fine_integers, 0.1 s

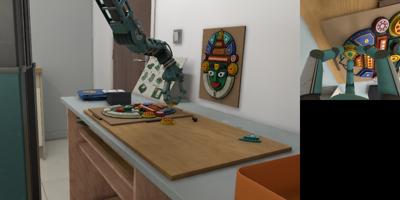R 477 345 78, 0 0 -100, -90 44 0, 35, tips 0 -25 152, 23 13 152, -22 13 152. Base. Camera 67 -801 302, 25 95 -18, 97 -25 3
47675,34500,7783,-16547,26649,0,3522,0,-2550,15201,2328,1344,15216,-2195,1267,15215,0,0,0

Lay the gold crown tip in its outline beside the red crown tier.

47650,34482,7786,-16552,26663,0,1991,0,-2241,15097,1901,1128,15087,-1773,1054,15099,-9,-1,4
